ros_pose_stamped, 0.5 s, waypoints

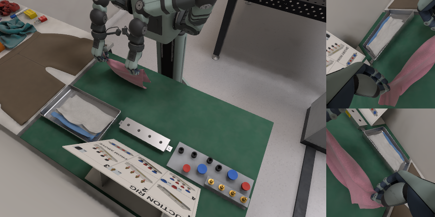R 401 -94 116, -27 -1 -96, 96 1 -27, 0, tips 13 30 105, 17 43 103, 4 42 101, -9 41 98. L 406 90 141, -26 -1 -96, -96 -1 26, 0, tips 13 -32 105, 18 -43 103, 4 -41 102, -9 -40 98. Base. Camera 869 518 802, -45 -27 -85, -51 86 -1
right_pose: {position: {x: 0.4007, y: -0.0944, z: 0.1159}, orientation: {x: -0.698, y: -0.703, z: 0.101, w: 0.094}}
right_gripper: {position: 0.0000}
right_thumb: {thumb_x: 0.0133, thumb_y: 0.0304, thumb_z: 0.1051}
right_index: {index_x: 0.0171, index_y: 0.0427, index_z: 0.1031}
right_middle: {middle_x: 0.0042, middle_y: 0.0423, middle_z: 0.1014}
right_ring: {ring_x: -0.0094, ring_y: 0.0407, ring_z: 0.0977}
left_pose: {position: {x: 0.4056, y: 0.0898, z: 0.1413}, orientation: {x: 0.706, y: -0.696, z: -0.093, w: 0.096}}
left_gripper: {position: 0.0000}
left_thumb: {thumb_x: 0.0131, thumb_y: -0.0317, thumb_z: 0.1051}
left_index: {index_x: 0.0178, index_y: -0.0432, index_z: 0.1034}
left_middle: {middle_x: 0.0039, middle_y: -0.0413, middle_z: 0.1015}
left_ring: {ring_x: -0.0095, ring_y: -0.0400, ring_z: 0.0979}
base: {forward: 0.0000, left: 0.0000, turn_left: 0.000}

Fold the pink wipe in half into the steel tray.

right_pose: {position: {x: 0.4249, y: -0.0943, z: 0.0907}, orientation: {x: -0.700, y: -0.706, z: 0.079, w: 0.076}}
right_thumb: {thumb_x: 0.0133, thumb_y: 0.0343, thumb_z: 0.1036}
right_index: {index_x: 0.0168, index_y: 0.0401, index_z: 0.1024}
right_middle: {middle_x: 0.0042, middle_y: 0.0407, middle_z: 0.1005}
right_ring: {ring_x: -0.0093, ring_y: 0.0406, ring_z: 0.0976}
left_pose: {position: {x: 0.4307, y: 0.0897, z: 0.1091}, orientation: {x: 0.707, y: -0.699, z: -0.071, w: 0.073}}
left_gripper: {position: 0.0005}
left_thumb: {thumb_x: 0.0132, thumb_y: -0.0363, thumb_z: 0.1039}
left_index: {index_x: 0.0175, index_y: -0.0399, index_z: 0.1020}
left_middle: {middle_x: 0.0042, middle_y: -0.0404, middle_z: 0.1013}
left_ring: {ring_x: -0.0093, ring_y: -0.0399, ring_z: 0.0980}
base: {forward: 0.0000, left: -0.0003, turn_left: 0.000}
